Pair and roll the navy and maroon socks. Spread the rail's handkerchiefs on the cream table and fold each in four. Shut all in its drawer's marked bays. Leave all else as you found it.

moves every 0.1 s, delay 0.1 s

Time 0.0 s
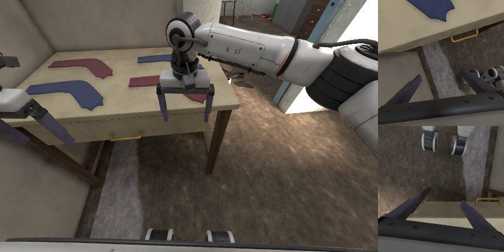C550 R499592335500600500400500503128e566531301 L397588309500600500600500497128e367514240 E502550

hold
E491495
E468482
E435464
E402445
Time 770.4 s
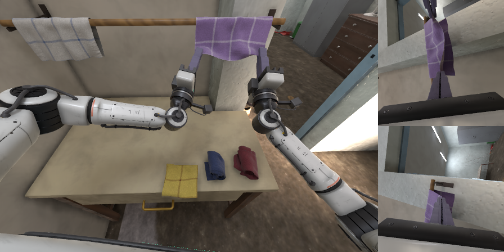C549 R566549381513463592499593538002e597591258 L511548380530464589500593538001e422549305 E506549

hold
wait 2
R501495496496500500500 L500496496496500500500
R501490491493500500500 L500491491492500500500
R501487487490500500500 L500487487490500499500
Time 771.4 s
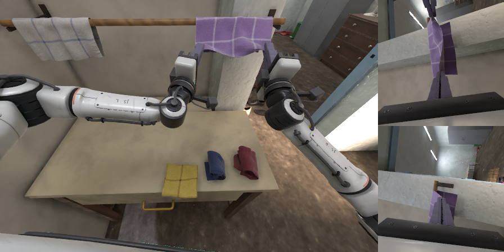C549 R566542374513481597499598520002e605584258 L512542373529482594500598519001e418543305 E506549

R500493478484500500500 L499494477485500499500e498480501
R500497476483500500500 L500498476484500500500e500483501
R500502474483500500500 L500501474483500500500
R500504471483500500500 L499503470483500500500
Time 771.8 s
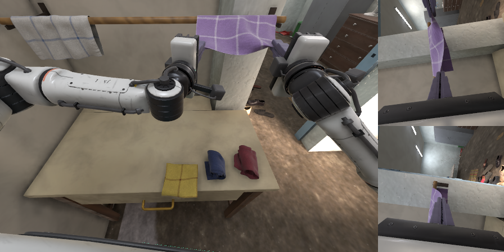C549 R566538364513504599499600496002e611575261 L511539363529503596500600497001e416535305 E506549

R500506468483500500500 L498506468483500500500
R499506469483500500500 L498507469483500500500
R499507472483500499500 L498507471483500499500
R499509477483501499500 L498509478484499499500
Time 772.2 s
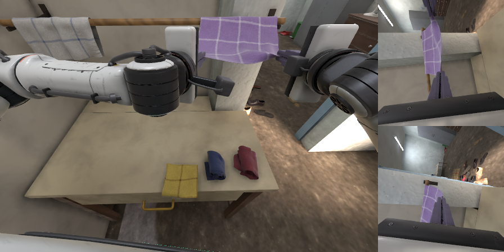C549 R566541350512529595500596471002e612569265 L510541349530527592500596472001e418531305 E506549

R499511483484501500500 L498511484484500500500
R498516489485500500500e496489510 L497516489485500500500
R497520492487500500500e502488505 L496521491487500500500
R497522494489500500500e505489501 L496522494489500500500e494505499
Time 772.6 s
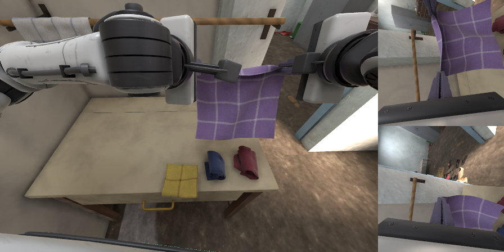C549 R565546342513550586501586449002e610564271 L509547341530548583501586450001e418531305 E506549

R497520496490500500500e506491500 L496520497490500500500
R498512498e503493500 L498512498
L500504499498500500500
L500501500
